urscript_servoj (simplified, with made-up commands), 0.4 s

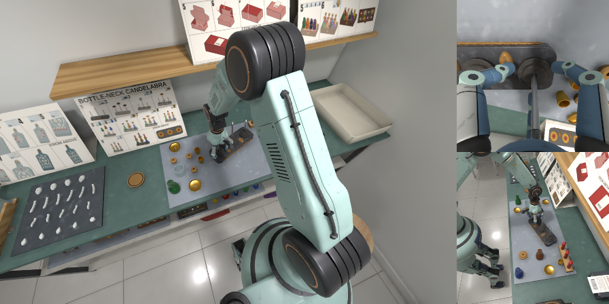R joints -8 39 105 -1 31 -73, 480 74 66, 0 1 -100, 15 99 1, 63, tips 0 -39 146, 35 20 147, -34 20 146. Torso joints 306. Base. Head -20 57. Camera 36 186 746, 51 -19 -84, -35 -94 0
servoj([-0.1445, 0.6823, 1.8250, -0.0143, 0.5393, -1.2668])
rq_move(142)
set_thumb([0.000, -0.039, 0.146])
set_index([0.035, 0.020, 0.147])
set_middle([-0.034, 0.020, 0.146])
set_torso([0.306])
set_base([0.000, 0.000, 0.0000])
set_head([-0.3526, 0.9966])

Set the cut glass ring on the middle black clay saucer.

servoj([-0.1452, 0.6618, 1.8302, -0.0142, 0.5545, -1.2664])
rq_move(138)
set_thumb([0.000, -0.041, 0.146])
set_index([0.036, 0.021, 0.147])
set_middle([-0.035, 0.020, 0.146])
